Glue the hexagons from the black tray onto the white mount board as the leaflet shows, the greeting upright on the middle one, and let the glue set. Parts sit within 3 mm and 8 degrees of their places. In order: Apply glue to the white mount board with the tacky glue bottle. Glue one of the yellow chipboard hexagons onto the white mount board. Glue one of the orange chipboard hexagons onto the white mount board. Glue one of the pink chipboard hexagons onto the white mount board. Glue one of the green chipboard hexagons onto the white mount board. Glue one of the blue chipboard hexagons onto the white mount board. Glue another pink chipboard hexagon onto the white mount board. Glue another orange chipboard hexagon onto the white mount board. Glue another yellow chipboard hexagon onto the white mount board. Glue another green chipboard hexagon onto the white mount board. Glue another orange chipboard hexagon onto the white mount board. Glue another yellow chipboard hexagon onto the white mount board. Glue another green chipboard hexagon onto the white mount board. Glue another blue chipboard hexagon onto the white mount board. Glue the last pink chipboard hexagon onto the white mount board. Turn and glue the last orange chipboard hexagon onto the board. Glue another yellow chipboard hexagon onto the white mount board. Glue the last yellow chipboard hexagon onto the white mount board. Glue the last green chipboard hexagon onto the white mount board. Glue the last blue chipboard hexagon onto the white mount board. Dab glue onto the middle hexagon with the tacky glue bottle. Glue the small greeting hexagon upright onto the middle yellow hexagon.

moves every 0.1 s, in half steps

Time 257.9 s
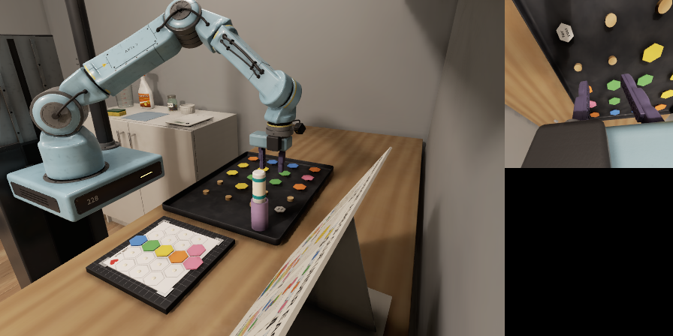C523 R517581429499600500412500548043e457490468

R583534553
R574544547
R562552535
R542550523
R522542511
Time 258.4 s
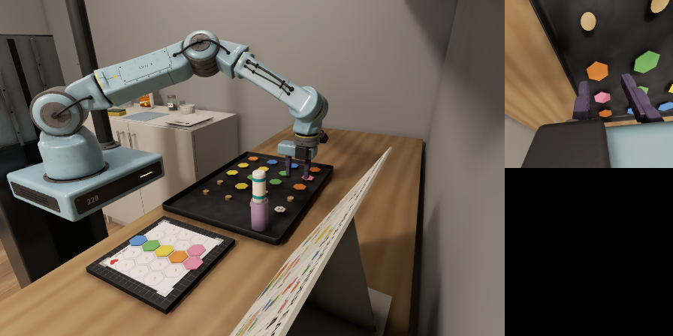C523 R535592441499600500412500548043e466509469

R507524501
R502510499
hold
hold
hold
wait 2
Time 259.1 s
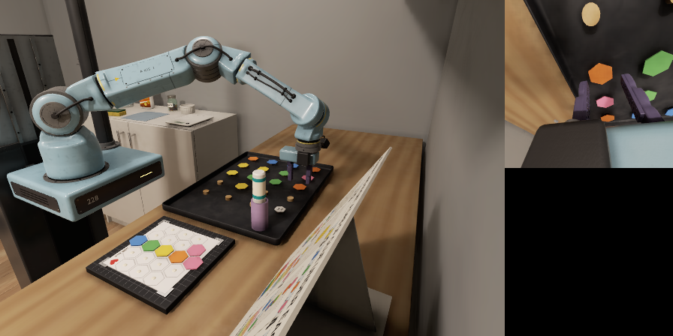C523 R536595441500600500412500548043e466511469

R501512497
R501522497
R501522497
R500512500
R498506501
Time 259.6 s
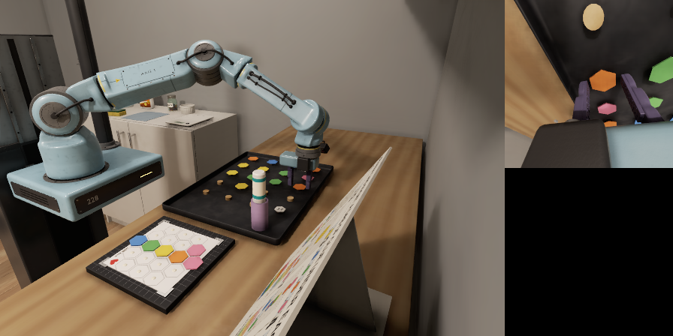C523 R536599441500600500412500548043e467513468

R497504504
hold
hold
R500500500500500500489
hold
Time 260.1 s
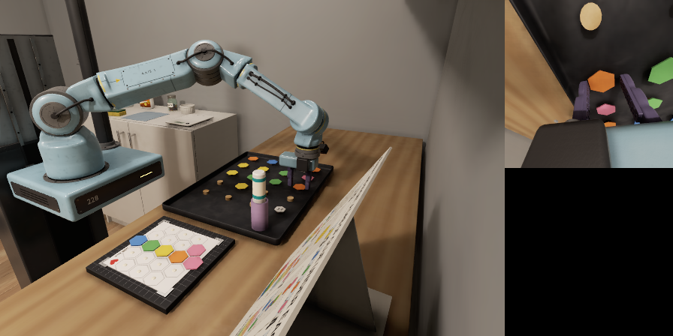C523 R536600441500600500412500548037e467513469

hold
hold
hold
R499500498500500500497
hold
hold
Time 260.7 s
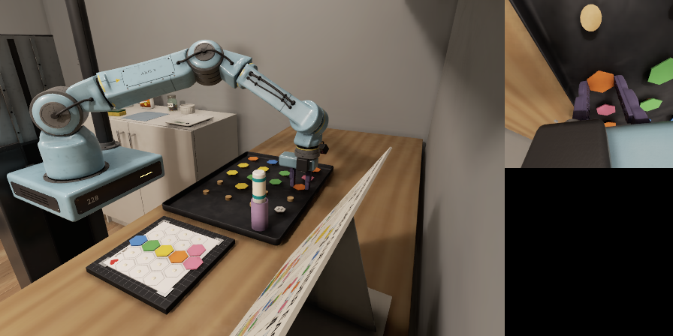C523 R536600441500600500412500548034e467513469

hold
R501490502
R498478501
R484468495
R464464487
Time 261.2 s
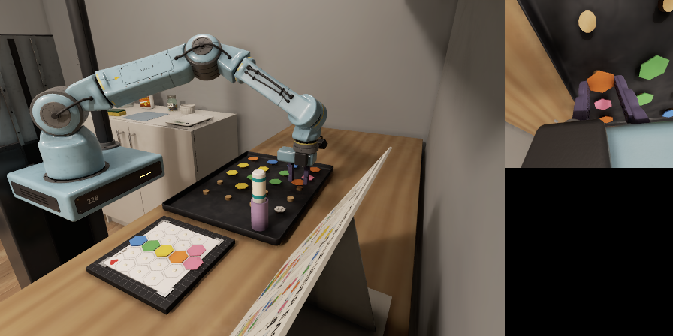C523 R533595440500600500412500548034e466510469

R435468476
R411476465
R401486458
R400494453e470440495
R401498446
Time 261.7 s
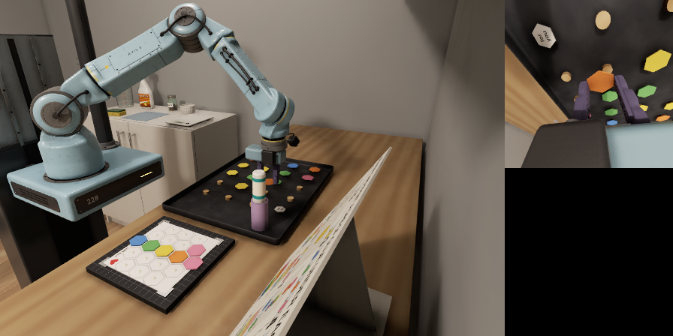C523 R509590430500600500412500548034e458491470

R405500440
R408500433
R415500430
R418500421
R423502419
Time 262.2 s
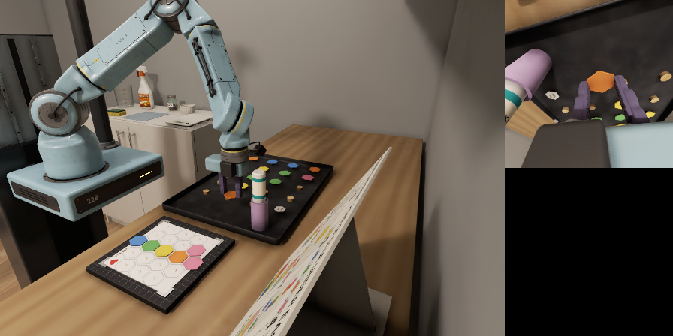C523 R488590413500600500412500548034e453479457

R429500418
R433500411
R440500408
R444502403498500501500
R453508407e499508430
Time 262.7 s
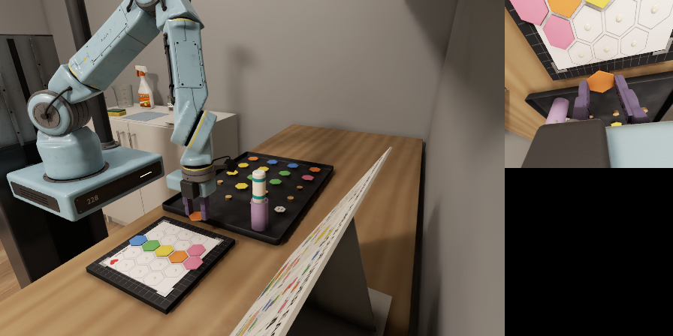C523 R469591386500600500412500548034e450475437

R460516417
R474522439
R484522461
R493514483
R499506494
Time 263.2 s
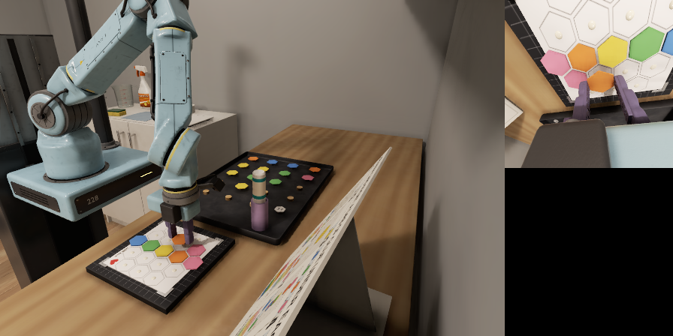C523 R464595375500600500412500548034e451479424

hold
hold
hold
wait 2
R498508501
R498516501
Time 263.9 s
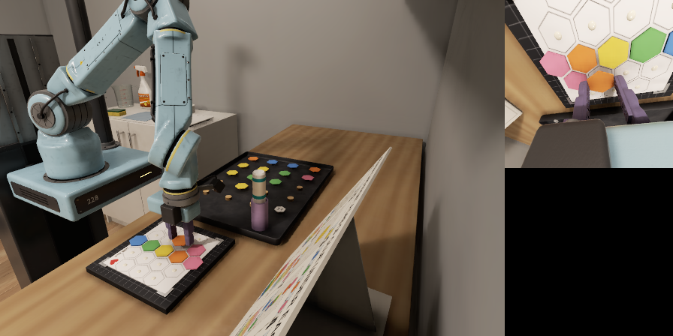C523 R464596375500600500412500548034e452480423

R498516501
R501510502
R501506502
hold
hold
hold
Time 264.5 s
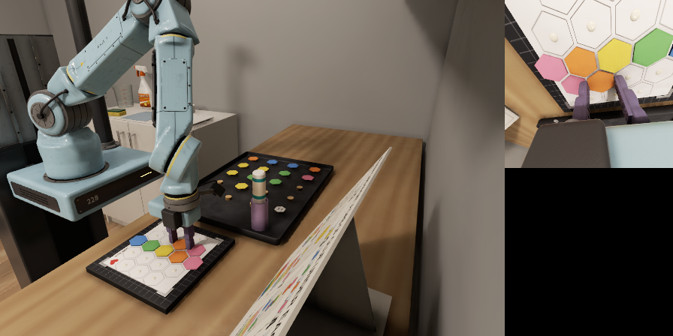C523 R464599375500600500412500548034e453481422

R500500500500500500504
hold
hold
hold
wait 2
R500492500
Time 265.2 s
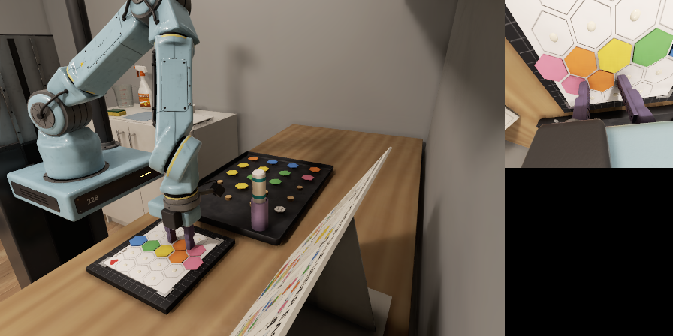C523 R464599375500600500412500548038e452481422

R501482502500500500505
R506472515
R514468535
R527470563
R539478586
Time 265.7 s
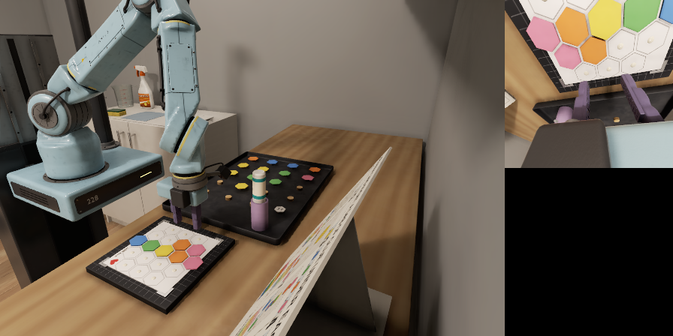C523 R468591385500600500412500548043e451476431

R543490597
R541496598
R541498598
R545500601e499506584
R543502602502498499500e498510582
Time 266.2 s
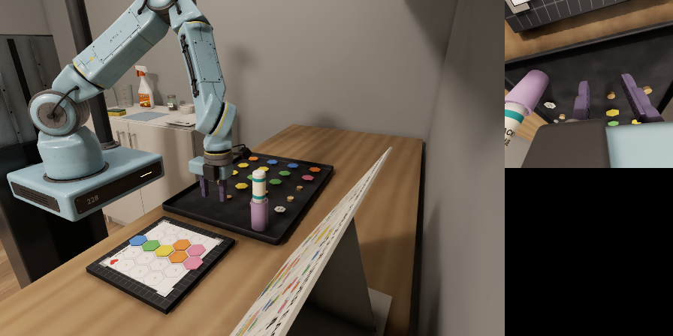C523 R478590409500600500412500548043e450476453

R541502598
R541500598
R544502599
R541510594
R535516583
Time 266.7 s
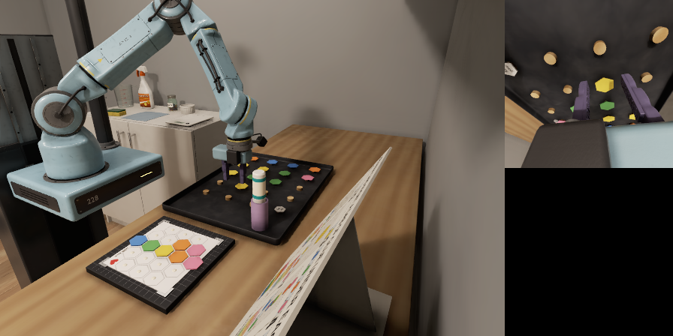C523 R490592437500600500412500547043e449480473

R525520559
R515522537
R507516517
hold
hold
hold
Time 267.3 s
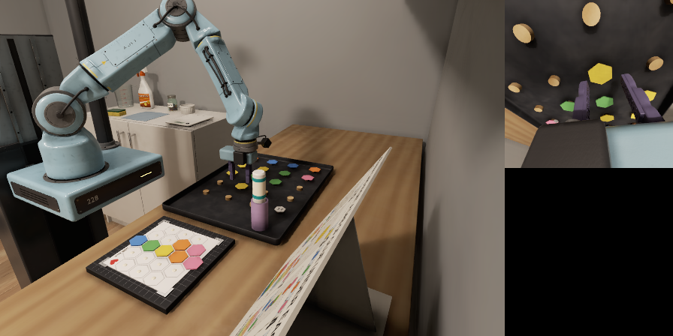C523 R493595444500600500412500547043e449484479

hold
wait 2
R502512499
R503524496
R503522496
R500514500
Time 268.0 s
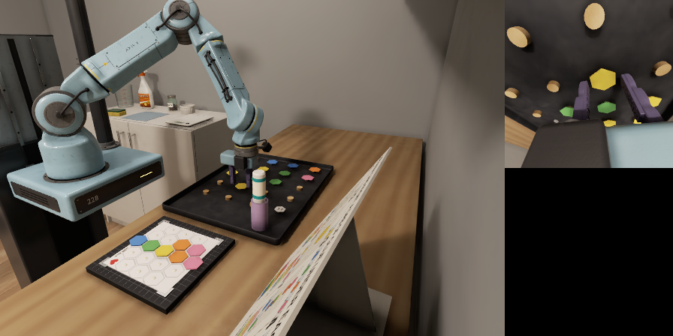C523 R493599444500600500412500547043e451486479

hold
R496502502
hold
R498500501500500500489
hold
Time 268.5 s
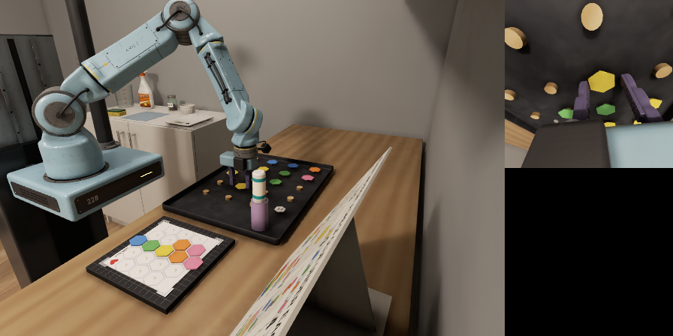C523 R493600444500600500412500547042e452486479

hold
hold
hold
R500500500500500500497
hold
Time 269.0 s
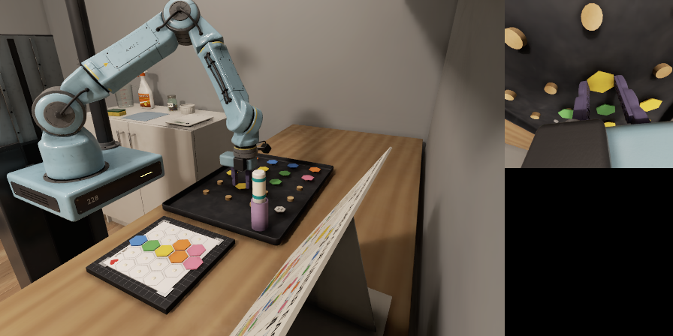C523 R493600444500600500412500547034e451486479

hold
R500490500
R499480498
R492470486
R481466469
R466468441
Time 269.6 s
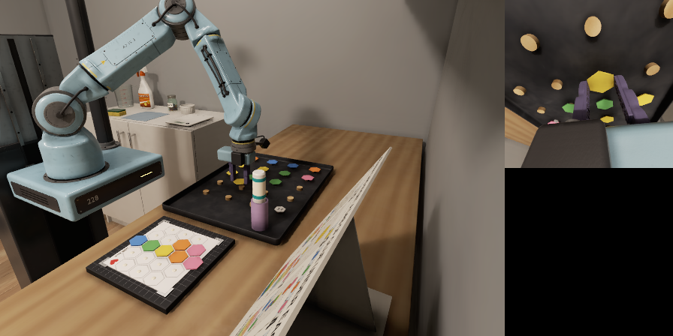C523 R491594441500600500412500547034e449482477

R454476418
R449486407
R448494410
R448498410e504486435
R449500407498502501500e503490433
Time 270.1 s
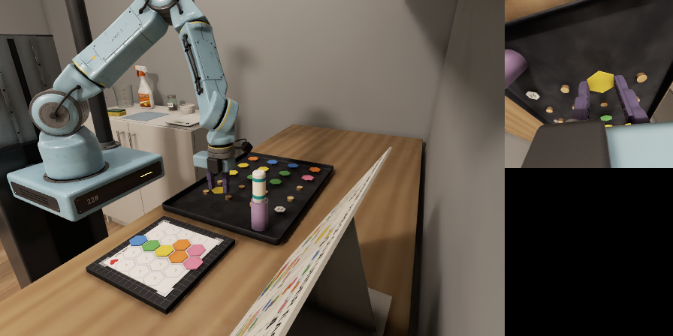C523 R479590420500600500412500547034e449474459

R446500406e501490425
R446500406e498492420
R447500408e496494420
R446504406
R450508414
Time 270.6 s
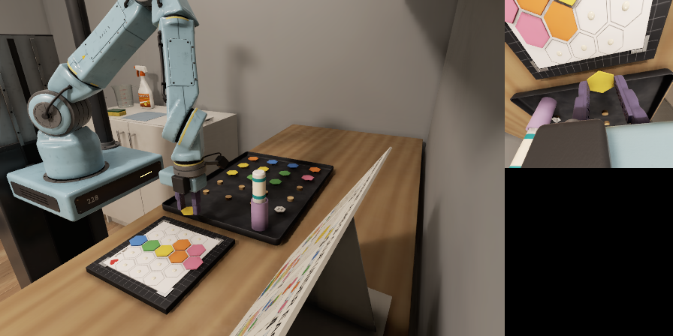C523 R463590392500600500412500547034e448472437

R457514423
R468520444
R479522466
R492514484
R497506495
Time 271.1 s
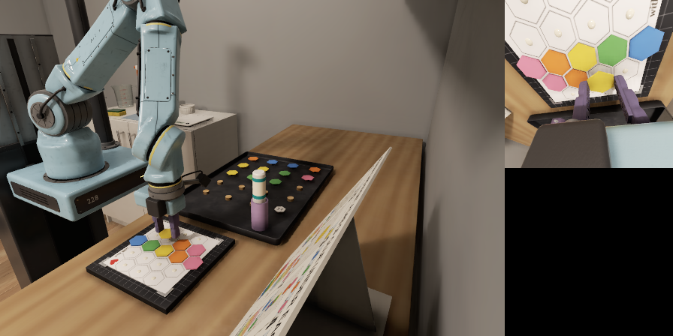C523 R455595379500600500412500548034e448475423

hold
hold
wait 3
R501510502
R501518502500498500500
R500518500
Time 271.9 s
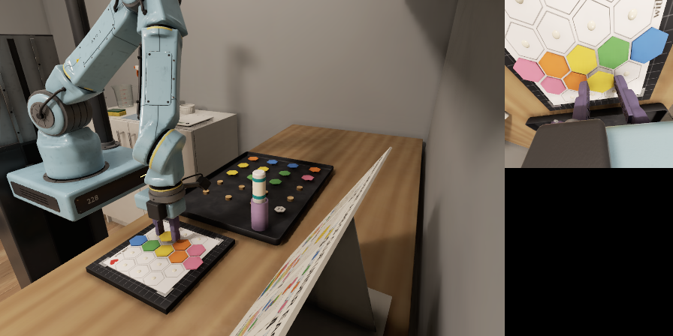C523 R455597379500600500412500547034e449476422

R500510500
hold
R500502500
hold
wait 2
R501500502500500500504
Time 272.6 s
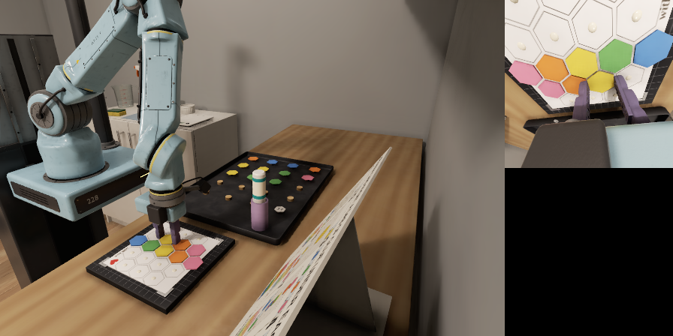C523 R455599379500600500412500547034e449477421

hold
R500500500
hold
hold
hold
R500492500
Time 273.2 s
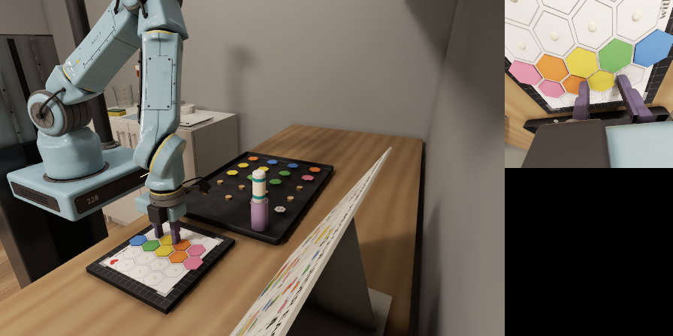C523 R455598379500600500412500547038e449477421

R501484502500500500505
R508474514
R517468532
R532470556
R545476576
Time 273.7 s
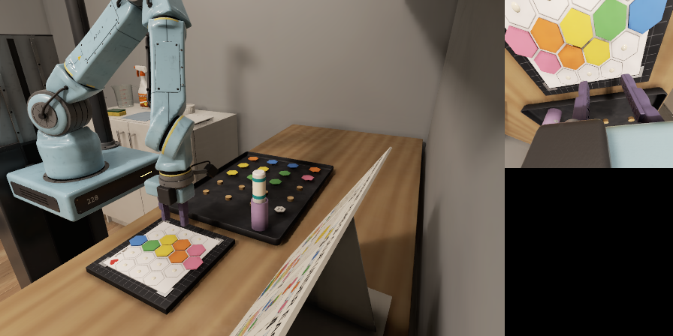C523 R461591388500600500412500547043e447473430

R550488586
R549496587
R550500586
R551500588e505512581
R550500586e504514580
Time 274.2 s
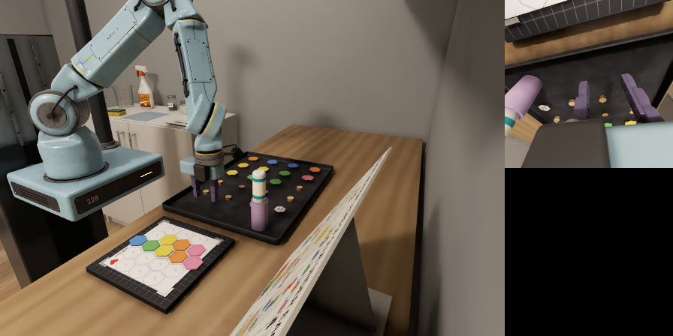C523 R474590412500600499412500547043e449473452

R551500588e499514575
R551500591e497516572
R549500587502500499500e495518568
R551500588
R550500586
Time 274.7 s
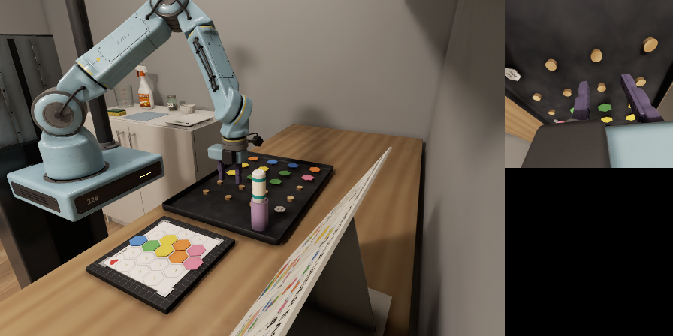C523 R488590436500600500412500547043e448478472

R551502588
R549504587
R545510580
R541514573
R531520554
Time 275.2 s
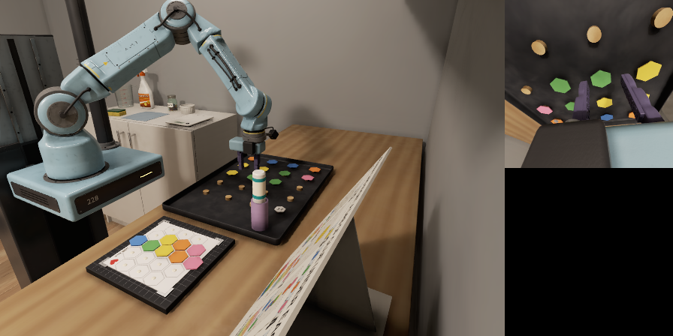C523 R500593457500600500412500547043e447486487

R519522531
R509514513
R503506505
hold
hold
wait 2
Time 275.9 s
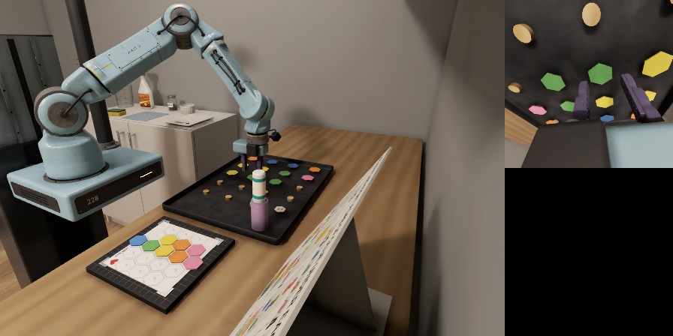C523 R502595460500600500412500547043e448489489

hold
R502512499
R503522496
R501522497501502502500
R500514500
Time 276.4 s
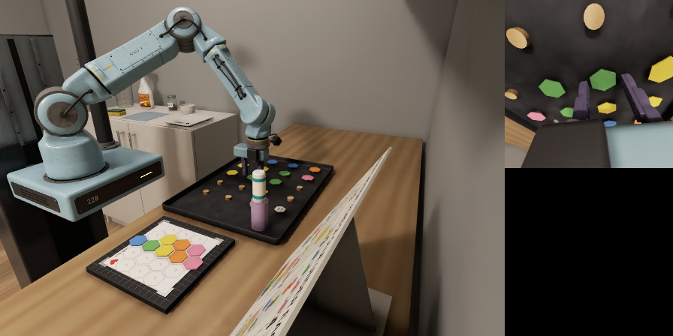C523 R502599460500600500412500548043e450491489

R499506503500500500500
R496502502
hold
hold
hold
R500500500500500500489
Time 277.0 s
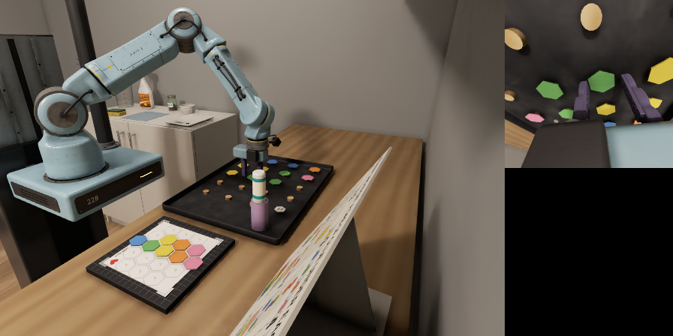C523 R502600460500600500412500548043e450492489

hold
hold
hold
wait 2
R500490500500500500497
R499480498
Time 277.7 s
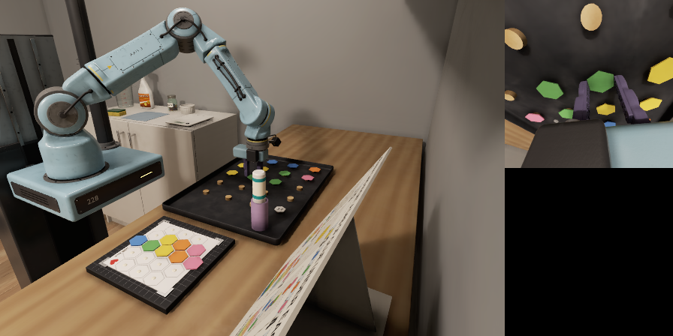C523 R502599460500600500412500548034e449491489

R491470487
R481466472
R464468449
R449476430
R443486417
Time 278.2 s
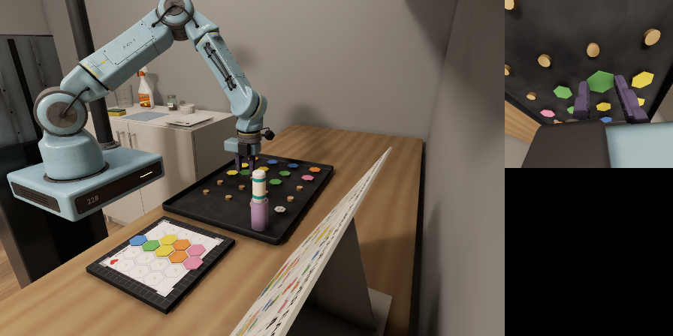C523 R494591450500600500412500547034e446482482

R440494416e501470450
R440500416
R441500418
R442500416
R443500417
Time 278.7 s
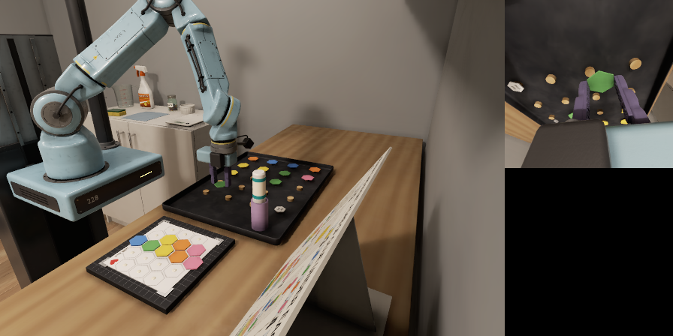C523 R478590427500600500412500547034e447474466

R441500418
R441500418
R440500416
R442500416
R440500416498500501500
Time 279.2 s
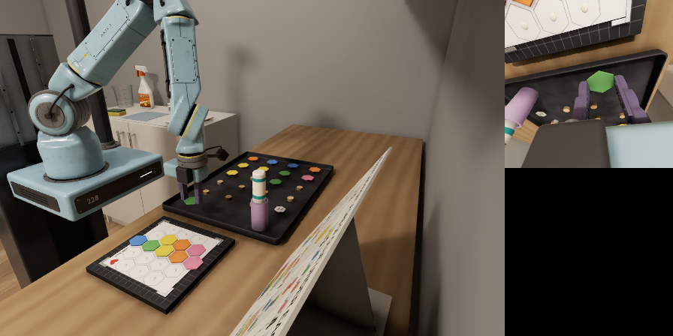C523 R462590405500600501412500547034e446470445

R441504418
R445508423
R452514430
R464520449500502500500
R477522469
